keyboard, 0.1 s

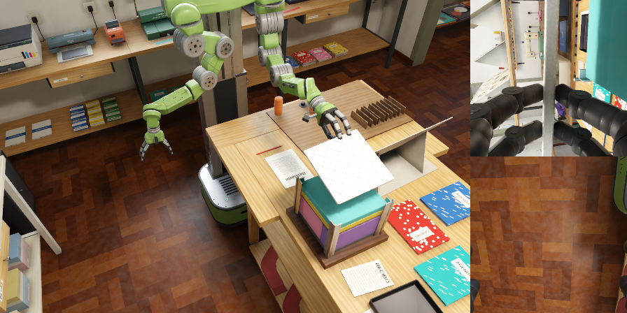R -477 1264 1321, -11 99 -8, 91 13 40, 126, tips 18 -74 147, 18 74 147, -18 74 147, -18 -74 147. L 332 855 944, 39 20 -90, -3 98 21, 5, tips 19 11 146, 18 -10 146, -18 -11 146, -18 11 145. Base. Camera 2070, -4 70 71, 100 6 0

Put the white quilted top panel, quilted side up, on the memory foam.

L> a2 f4 s3 j1 x5
